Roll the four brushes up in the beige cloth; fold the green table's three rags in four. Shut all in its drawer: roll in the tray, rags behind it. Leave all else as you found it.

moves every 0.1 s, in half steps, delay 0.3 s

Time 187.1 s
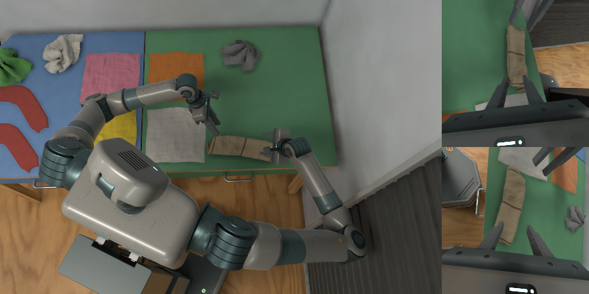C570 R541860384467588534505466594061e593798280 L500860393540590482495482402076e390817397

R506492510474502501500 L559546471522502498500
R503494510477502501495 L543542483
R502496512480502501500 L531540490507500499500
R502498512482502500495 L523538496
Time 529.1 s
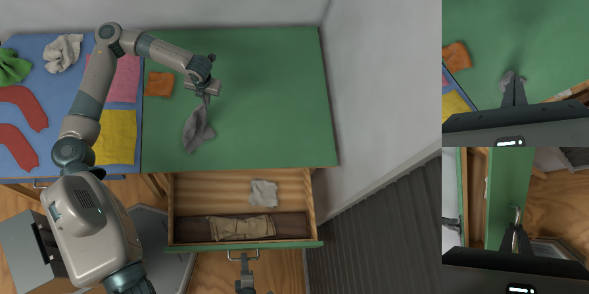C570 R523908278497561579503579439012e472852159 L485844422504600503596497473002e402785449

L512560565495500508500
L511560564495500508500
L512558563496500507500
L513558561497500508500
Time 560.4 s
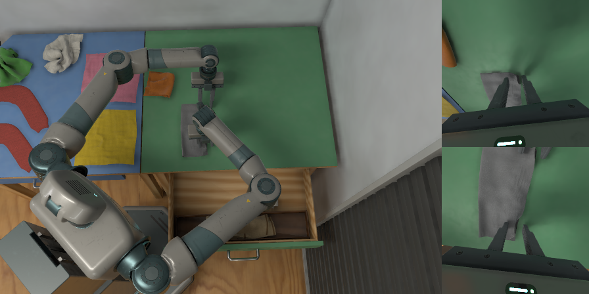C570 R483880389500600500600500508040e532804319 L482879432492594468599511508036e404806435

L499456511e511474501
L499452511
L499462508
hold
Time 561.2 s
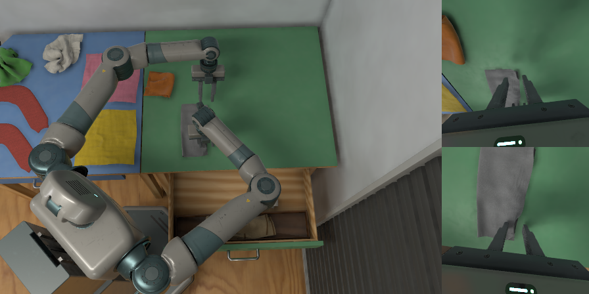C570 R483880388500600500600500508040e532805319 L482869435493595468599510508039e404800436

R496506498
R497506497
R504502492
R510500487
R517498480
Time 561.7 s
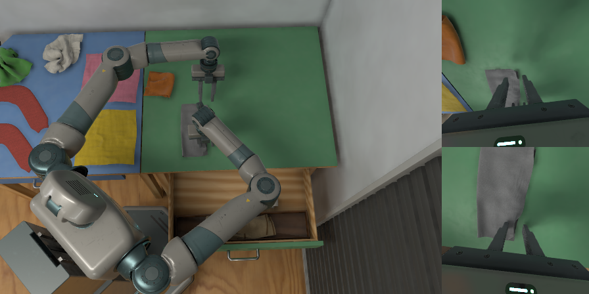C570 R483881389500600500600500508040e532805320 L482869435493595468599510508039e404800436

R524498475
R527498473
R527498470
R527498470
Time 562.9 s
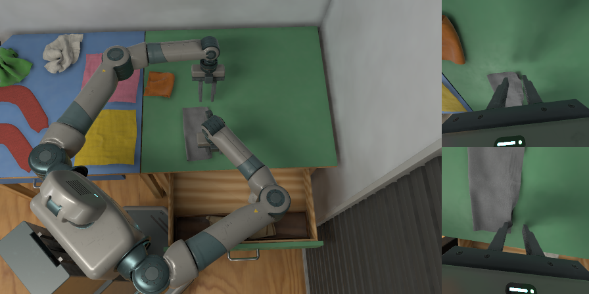C570 R493878379500600500600500508040e540803309 L483869435493595468599510508039e404800436

hold
hold
hold
R500498497
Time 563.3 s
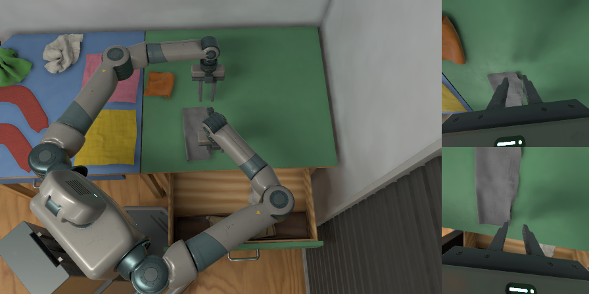C570 R493870378500600500600500508040e541798308 L482869435493595469599510508039e404800436

R498492491504502502520
R492484481511502501500
R489476471517504502528
R485470466518504500500
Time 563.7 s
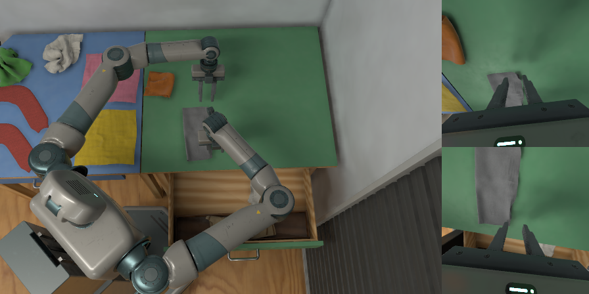C570 R494870378500600500600500508052e541798308 L483869435493595468599510508039e404800436

R485468463520504502520
R483468464520504502500
R486474470517502502500
hold
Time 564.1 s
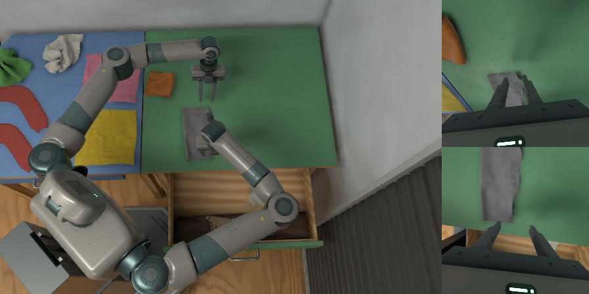C570 R492866374500599510600500506100e545797301 L483869435493595468599510508039e404800436

R495492491
hold
hold
hold
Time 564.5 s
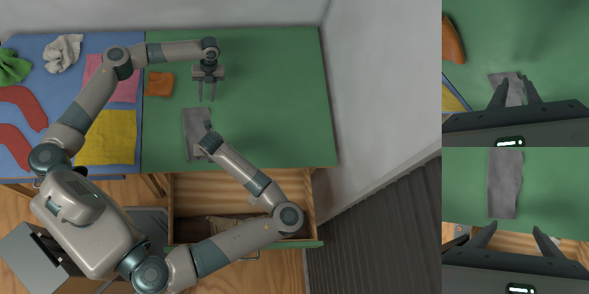C570 R490863370499598518600500505100e548797296 L483869435493595469599510508039e404800436

R492498509494516499493
R487498521492530499500
R481500531489540499493
R480502532489540499500
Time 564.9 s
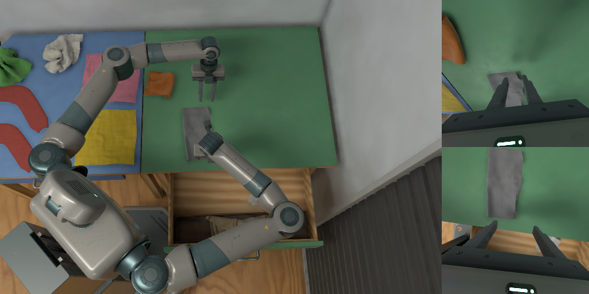C570 R490863370500599516600500501093e547797296 L483869435493595469599510508039e404800436

R480504532489538499493
R482504528490538500500
R483504527492536499493
R485506523492534499500
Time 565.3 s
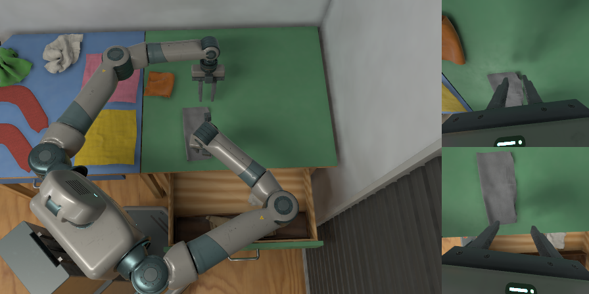C570 R487863376503599510598499481081e542796306 L482869436493595469599510508039e404800436

R485508523492530499493
R487510521492528499500e474502537
R487510519494524499493
R488510517494522499500
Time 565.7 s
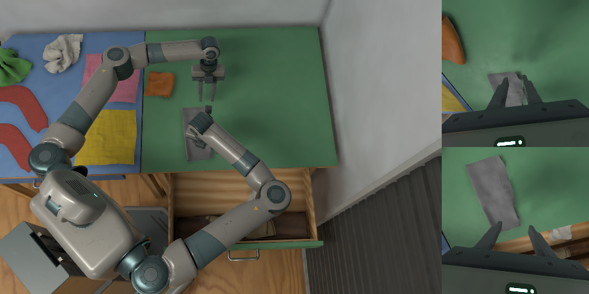C570 R484865381505600503591497460067e537797314 L482869435493595469599510508039e404800436

R490512513496520498493
R492514512496518498500
R494516508497514500493
R495516507497512500500
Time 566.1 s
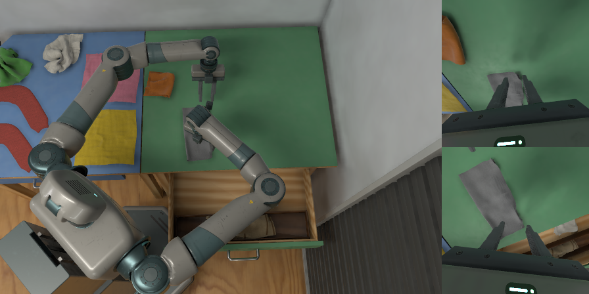C570 R482867384505600499585495448053e533798319 L482869436493595469599510508039e404800436

R495518504498508501493
R497520503
R500528500500502500493
R500538497
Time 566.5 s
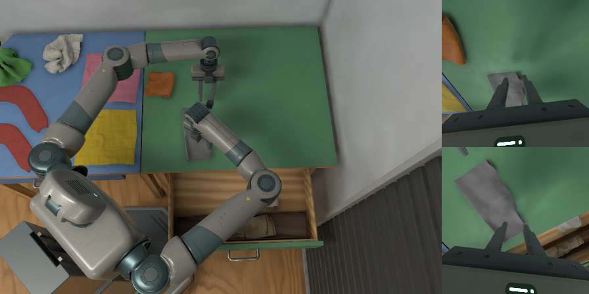C570 R481869385505600497582494443039e531799321 L482869436493595469599510508039e404800436

R500546497500502500493
R499548498
R499540498500500500493
R500530497
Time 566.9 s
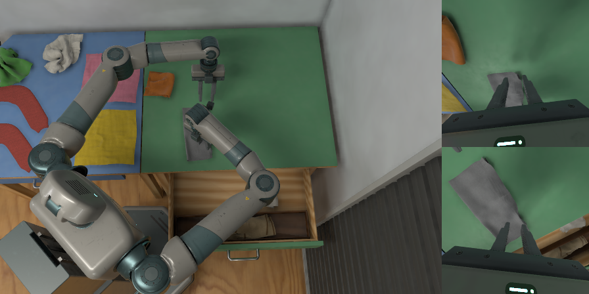C570 R481875385505600496581494442025e531803321 L482869436493595468599510508039e404800436

R500518497502500499496
R500512497502500499503
R502506496501500502500
R505502493503500503508
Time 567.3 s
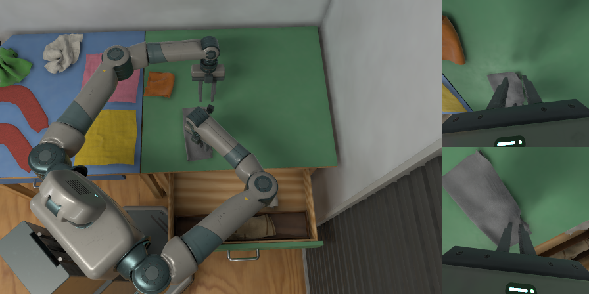C570 R481881385505600496581494442014e530807321 L482869436493595468599510508039e404800436

R508500491
R508500491501500502507
R511500491501500502500
R509500492501500502507
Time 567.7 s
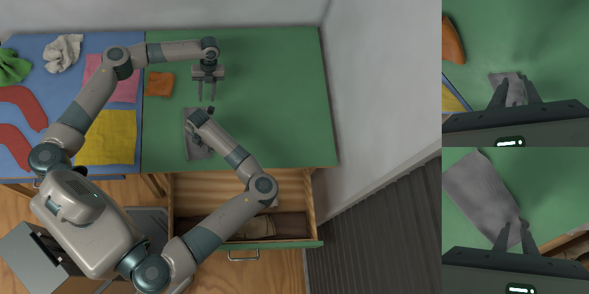C570 R482882385504600497581495442029e531808320 L482869436493595468599510508039e404800436

R511500491
R510500490501500502508
R510500490
R508500491500500500507
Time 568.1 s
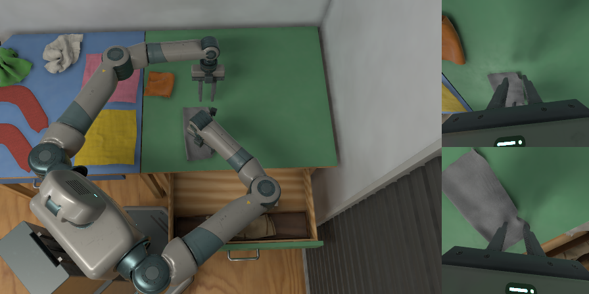C570 R484882384503600498581496442043e533808318 L482869436493595468599510508039e404800436

R508500491500500500500
R509500492500500500508
R511500491
R509498492
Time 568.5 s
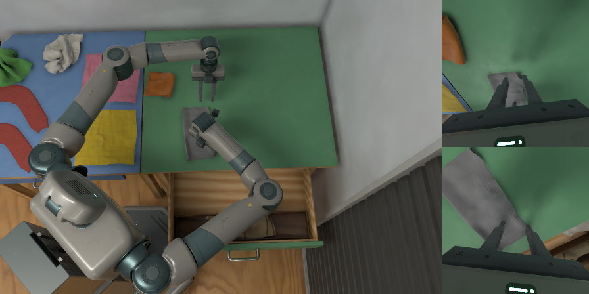C570 R485882383502600498581497442058e534808316 L482869435493595468599510508039e404800436

R506486492e504486499
R503472495
R500454497
R499444498500500500505
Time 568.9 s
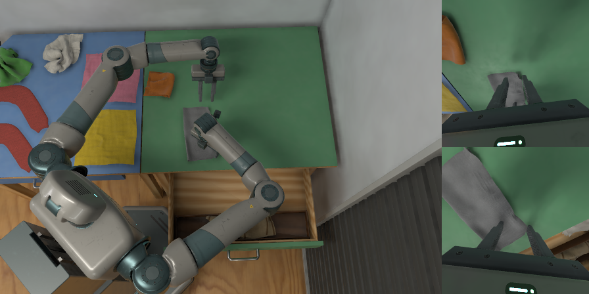C570 R487882382502600498581497442066e535808314 L482869436493595468599510508039e404800436

R499446496502498499500
R502454493503496500504
R502460490504492499500
R504462486506486498505
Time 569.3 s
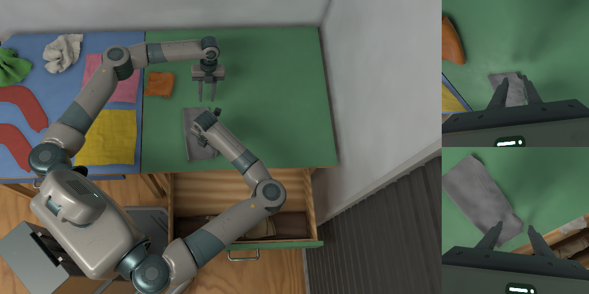C570 R487874382502600499582497442071e536803315 L482869436493595468599510508039e404800436

R505466481509482498500
R506468476510478497505
R508472472513474497500
R509474470515468496505
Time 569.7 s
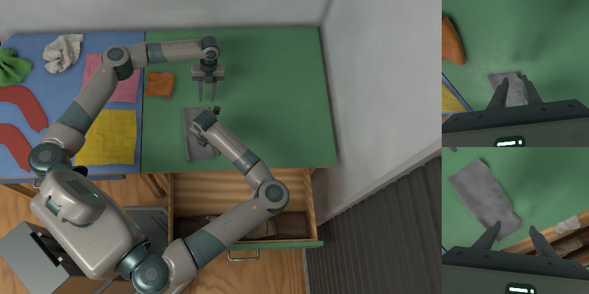C570 R487868380503600502585498448080e538799312 L482869436493595468599510508039e404800436

R509478467516466494500
R510482465516466494500
R507488474512474495500
hold
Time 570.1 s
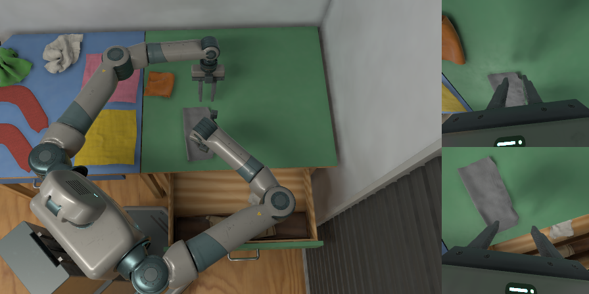C570 R489864376505599511593500463090e543797305 L482869435493595468599510508039e404800436

hold
hold
hold
hold
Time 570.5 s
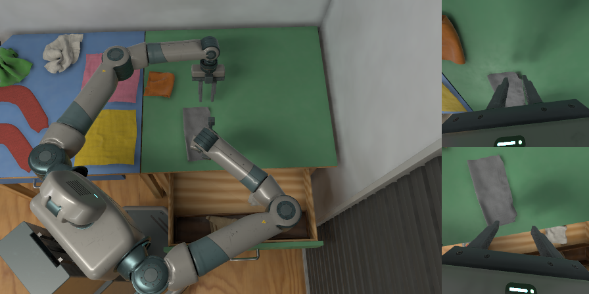C570 R490862372505598517596500474090e545796300 L483869435493595469599510508039e404800436

R522494479501506502496 L497490497503506495503
R545488460502510506492e529494435 L497482497506512492505
R562486443504514507500e537494410 L497476497510518487500
R566484438504516507496e538490401 L498474494510520487500
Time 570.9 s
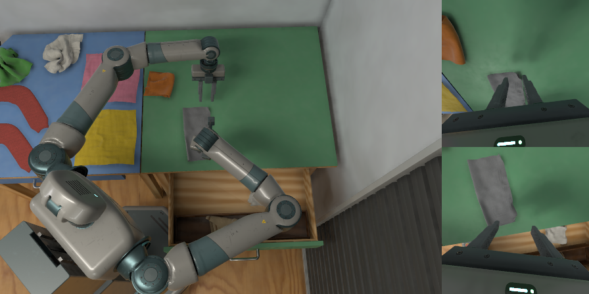C570 R490862372505598517596500473087e546796300 L482869435493595469599510507039e404800436

R566488438502518506500e533496402 L496476495510522487500
R564488439502518506496 L495478497508522488504
R561490442502518506500 L496480495508524488500
R558492442504518507496 L493484495510526490500
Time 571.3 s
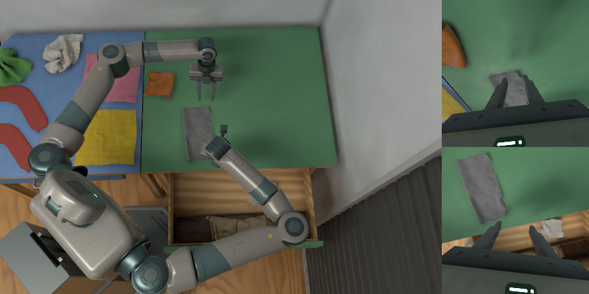C570 R501860363502598518593504465078e552795284 L482866435497597475600502497044e400798438

R555494441504518507500 L492486494510528490500
R551496439504518507496 L492490494510528490506
R548498439504518507500 L492494491511528491500
R547498441504520507497 L493498488511530494503
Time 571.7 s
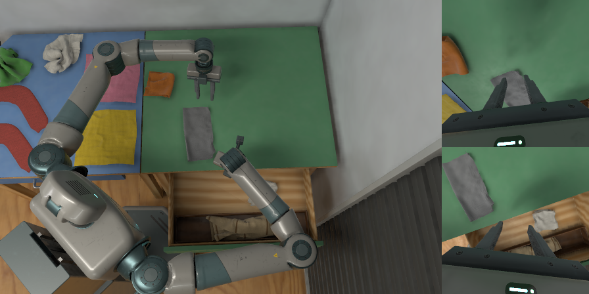C570 R511859353500598520589509455070e555795267 L481863435500598480598496482048e396796439

R545502442506520508500 L490498482512532495500
R542504442508522506497 L489498478512534495503
R541506443508522506500 L488498473512536495500
R540506441508524506496 L489498468513538497504
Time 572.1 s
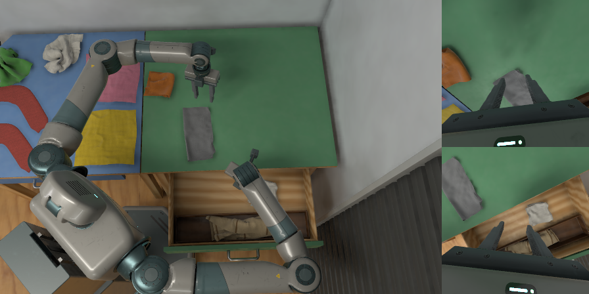C570 R519859343498597523583514446063e556796251 L480862433501599486594494465057e394796440

R538508443511524507500 L488498463513538500500e504490499
R537512441511524507497 L487498459513540500503e507486499
R535512442511522507500e478496404 L486498457510540500500e509492498
R534512444511522507497 L487498456510540500503e509494498
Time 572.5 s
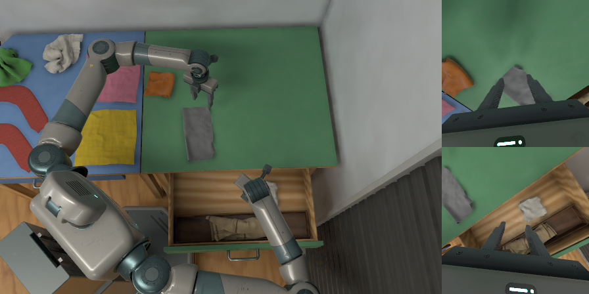C570 R526860334498596528574520436056e555797234 L479862428501600493584495446064e393795440

R534510444511522507500 L486498457506540501500
R532512442511522507500 L487500456506542501500
R534512441511522507500 L486502452503544500500
R533512439512520508496 L487504446501544502500
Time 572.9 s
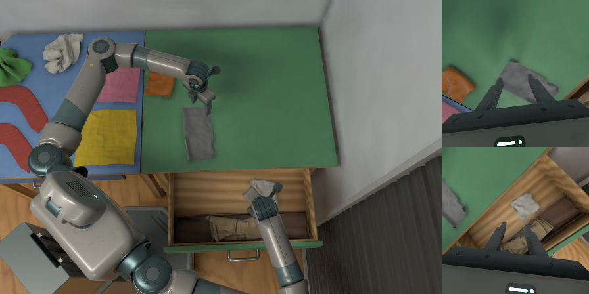C570 R533863323498594535563528428050e550797218 L477862420500600499567499426070e393793440

R533512439512520508500 L486510442500546500500
R531512438512518508500 L486514442500548500503
R527512441512518508500 L487516446500544500500
R521512447510516510500 L490516454500540500500
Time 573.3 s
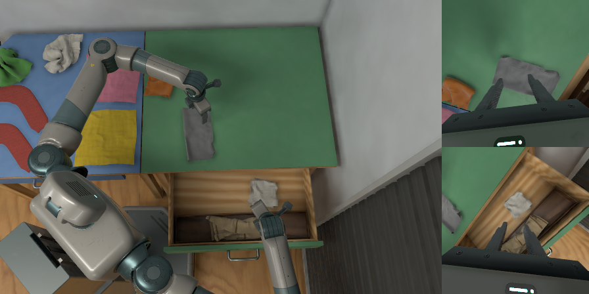C570 R538865314498591541554535424046e544795202 L475863413500600500549501413070e395794440

R516512453509516508500 L495516465498532501500
R512510459509514508500 L495514475497528500500
R509510464508512506500 L497514484497522500500
R507508468508512506500 L497514487500520500500
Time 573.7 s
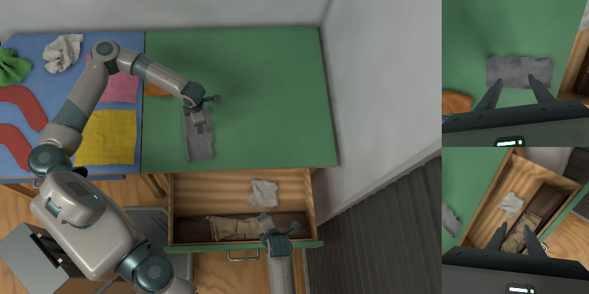C570 R543867305498588547544543421046e536793190 L474866404500600501526501403073e396796439

R504508471507510505500 L498514491500514500500
R504506476507508505500 L499514493500510500500
R500504484 L499508496500506500500
hold
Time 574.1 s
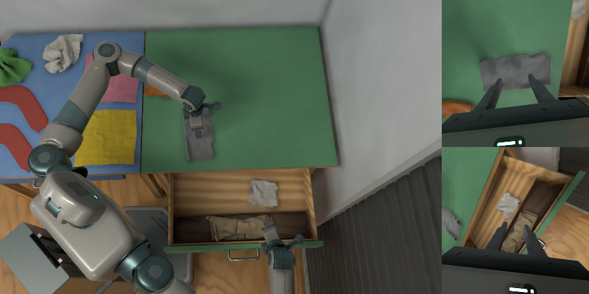C570 R545869300498586551537548421046e531790184 L474869402500600500514500401073e397797439

R497498497500502500500
R497498500
hold
hold
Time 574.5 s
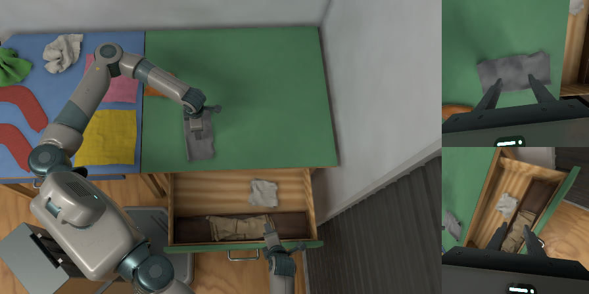C570 R545870298497585553535550421046e529789182 L474870401499600500512500401073e398798439

hold
hold
hold
R494498502 L495500504
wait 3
L497498500
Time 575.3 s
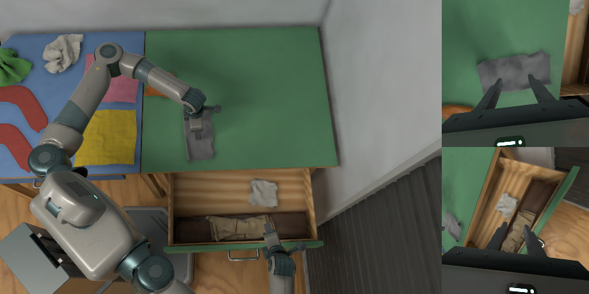C570 R545870298498585553534550421046e530790182 L474870402500600500512500401073e397798439

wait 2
L498520501
L500540503500502500500
L500554503e502528496
L498552501e502524496
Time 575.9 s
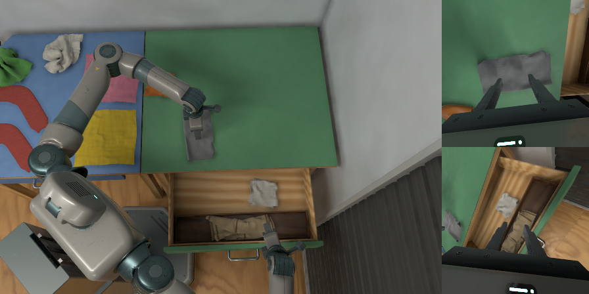C570 R544870298498585553534550421046e530790182 L474871402500600500512500401073e397798439

L498542501
L497536500
L497526500
L498520501
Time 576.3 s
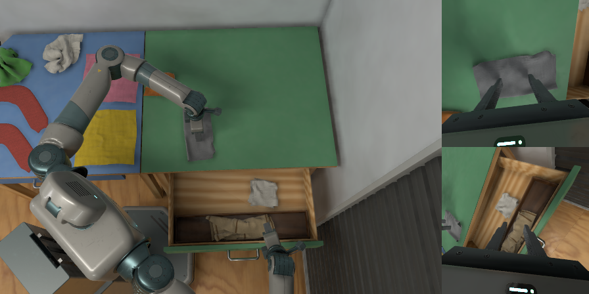C570 R545870298498585553534550421046e530789182 L474879402499600500511500401073e397802438

L498510501500500497497
L497506500
R498498501 L497506500500500500493
hold
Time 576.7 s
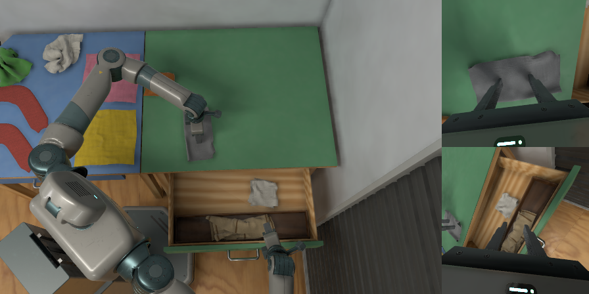C570 R544870298498585553534550421046e530789182 L474883402500600500511500401070e397804438

L497506500500500500493
hold
L496506501500500500493
hold
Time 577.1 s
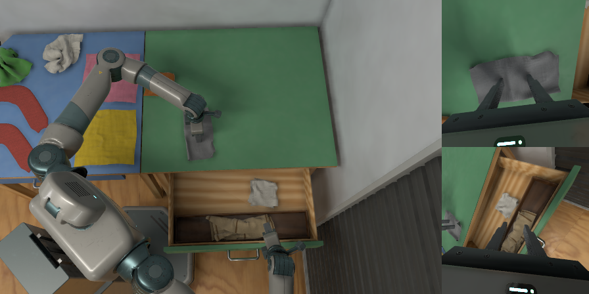C570 R545870298498585553534550421046e530789182 L474883402500600500511500401058e397805438

L496506501500500500497
hold
L496506498500500500493
hold
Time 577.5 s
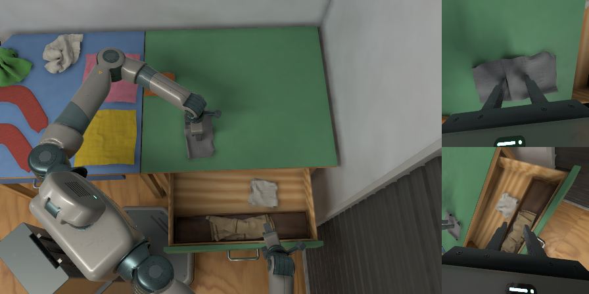C570 R545870298498585553534550421046e530789182 L474883402500600500511500401049e397805438

L496506498500500500493
hold
L496506501500500500493
hold
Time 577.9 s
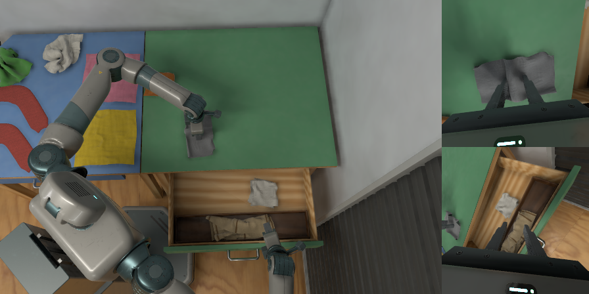C570 R545870298498585553534550421046e530789182 L474883402500600500511500401036e397805438

hold
hold
L496506501500500500493
hold
L494506499500500500497
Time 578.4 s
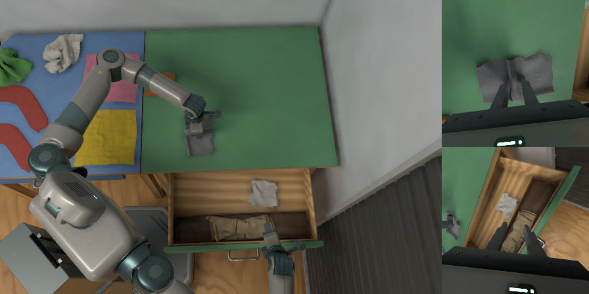C570 R545870298498585553534550421046e530789182 L474883402500600500511500401029e397805438

hold
L496506498500500500493
hold
hold
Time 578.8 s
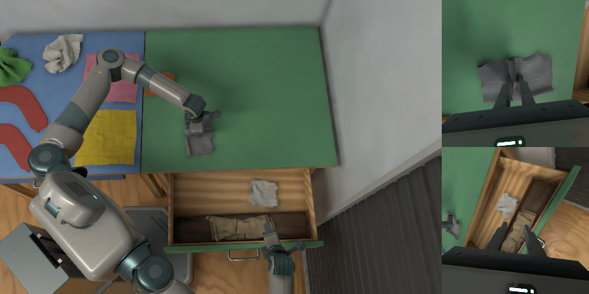C570 R545870298498585553534550421046e530789182 L474883402501600500511500401021e397805438

hold
L496506501498500501494
hold
hold
hold
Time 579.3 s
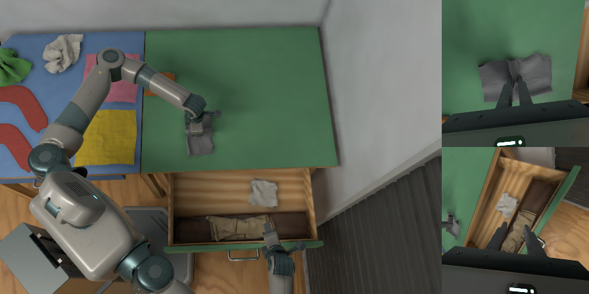C570 R545870298498585553534550421046e530789182 L474883402500600500511500401007e397805438

L494506499500500500497
hold
hold
hold
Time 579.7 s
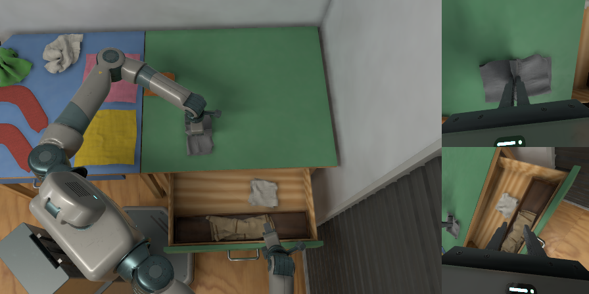C570 R545870298498585553534550421046e530789182 L474883402500600500511500401003e397805438

L494506499501500502497
hold
hold
hold
L494498499
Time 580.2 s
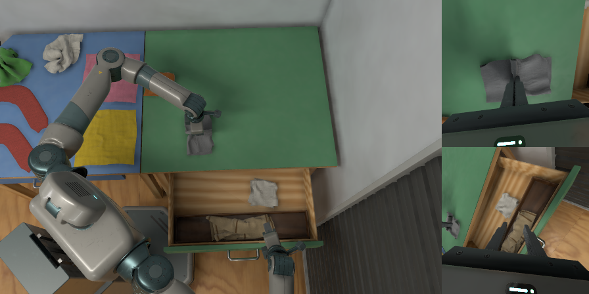C570 R545870298498585553534550421046e530789182 L474883402500600500511500401003e397805438

L494490499
L497480500
L497470500
L499460498
L497456500
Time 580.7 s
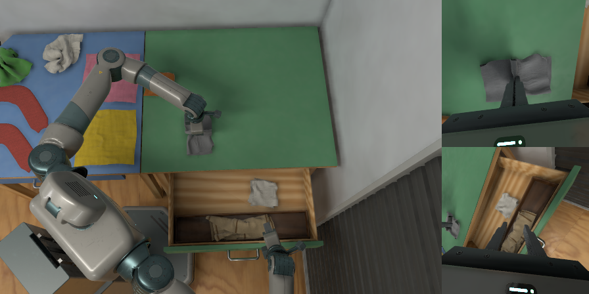C570 R545870298498585553534550421046e530789182 L474882402500600500511500401003e397804438

L497452500
L497450500
L497446500
L497446500
